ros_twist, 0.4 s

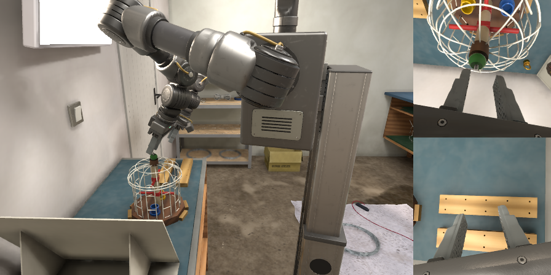R 548 -276 1020, 42 24 -87, 49 -87 0, 44. L 462 48 1105, 46 3 -89, -7 100 0, 33. Base. Camera 22 800 1451, 29 -90 -34, -95 -30 -1

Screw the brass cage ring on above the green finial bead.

right_twist: {linear: {x: 0.000, y: 0.000, z: 0.000}, angular: {x: 0.00, y: 0.00, z: 0.00}}
right_gripper: {position: 0.044}
left_twist: {linear: {x: 0.064, y: 0.135, z: 0.013}, angular: {x: -0.05, y: 0.20, z: 0.64}}
left_gripper: {position: 0.033}
cmd_vel: {linear: {x: 0.000, y: 0.000}, angular: {z: 0.000}}
